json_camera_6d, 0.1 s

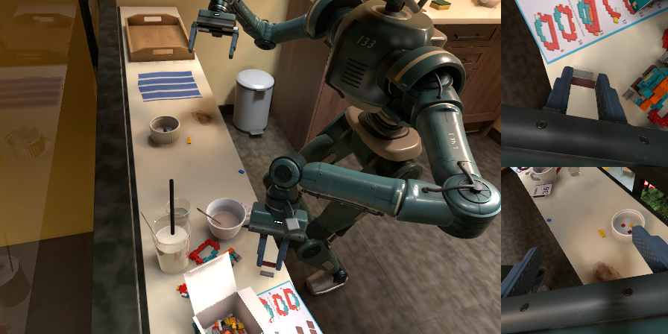R -117 -344 1012, -16 96 -24, -99 -15 3, 110. L 40 199 720, -16 93 32, -98 -18 5, 29. Camera 666, 10 -74 -67
{"right": {"position": [-0.117, -0.344, 1.012], "rotation": [0.012, -0.239, -0.971, -0.988, -0.154, 0.025], "gripper": 0.110}, "left": {"position": [0.040, 0.199, 0.720], "rotation": [-0.108, 0.308, -0.945, -0.982, -0.182, 0.053], "gripper": 0.029}}

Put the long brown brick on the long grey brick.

{"right": {"position": [-0.117, -0.344, 1.012], "rotation": [0.012, -0.239, -0.971, -0.988, -0.154, 0.025], "gripper": 0.110}, "left": {"position": [0.038, 0.211, 0.722], "rotation": [-0.108, 0.308, -0.945, -0.982, -0.183, 0.052], "gripper": 0.026}}
